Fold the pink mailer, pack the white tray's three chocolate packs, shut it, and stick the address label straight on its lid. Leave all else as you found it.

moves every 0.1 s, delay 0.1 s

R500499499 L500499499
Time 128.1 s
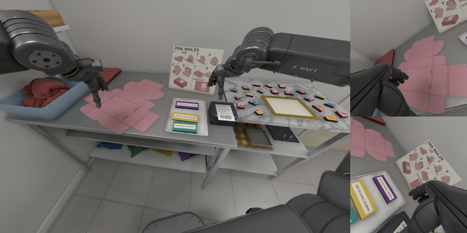C546 R543570353500600499480501598081t513490603i518589604m503590605r489590602l476588586e610531287 L440562333500600500520500402081t513510603i518411604m503410605r489410602l476412586e392515254

L500500499
R500500499
Re500497501 Le499497502
hold
Re500492502 Le499492502
Re501491502 Le499491503
Re501489502 Le498489504
Re501488502 Le498488504
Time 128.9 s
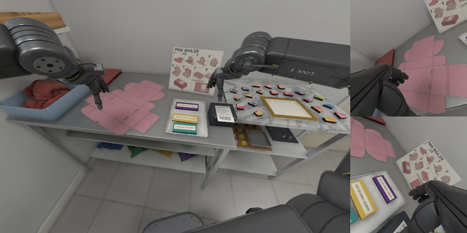C546 R543573353500600499480501598081t513490603i518589604m503590605r489590602l476588586e611532288 L440565333500600500520500402081t513510603i518411604m503410605r489410602l476412586e392516255

Re501486502 Le498487505
Re501485503 Le498485505
Re500483503 Le498484506
Re500483504 Le498483506
Re500482504 Le498483507
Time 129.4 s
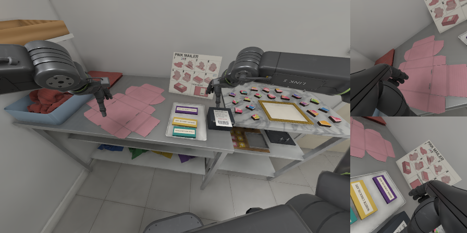C546 R543582353500600499480501598081t513490603i518589604m503590605r489590602l476588586e611534288 L440574333500600500520500402081t513510603i518411604m503410605r489410602l476412586e391518257

Re500481504 Le498483508
R500500499e499480504 Le498482508
Re499480505 Le499482508
Re499480505 Le499483508
Re498481505 Le499484509
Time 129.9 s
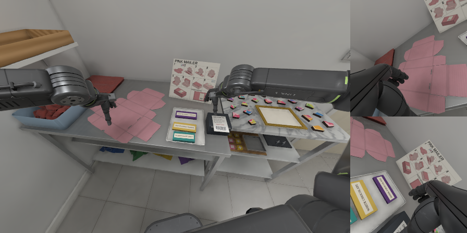C546 R543593353500600499480501598081t513490603i518589604m503590605r489590602l476588586e611538290 L440585333500600500520500402081t513510603i518411604m503410605r489410602l476412586e390522259

Re498481505 Le499484509
Re498481506 Le500484509
Re497481506 Le500484509
Re497481506 Le500485509
Re497481506 Le500485509
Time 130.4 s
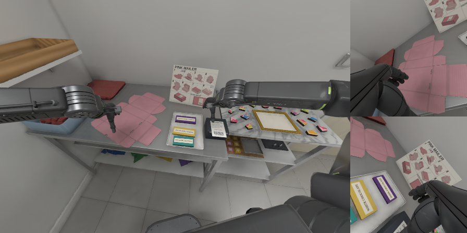C546 R543604353500600499480501598081t513490603i518589604m503590605r489590602l476588586e611541292 L440596333500600500520500402081t513510603i518411604m503410605r489410602l476412586e390527263

Re496481507 Le500486509
Re496481507 Le501486509
R500499498e496482507 Le501487509
Re496482507 Le501487509
Re496484507 Le501488508
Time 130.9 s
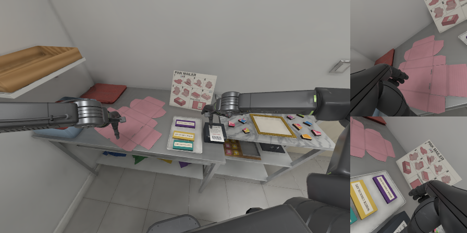C546 R543615353500600499480501598081t513490603i518589604m503590605r489590602l476588586e609544294 L440607333500600500520500402081t513510603i518411604m503410605r489410602l476412586e390531266

Re496487506 Le501490507
Re497490505 Le501493505
R500498499e497492504 Le501495504
Re498494503 L500498499e500496503
Le500497502
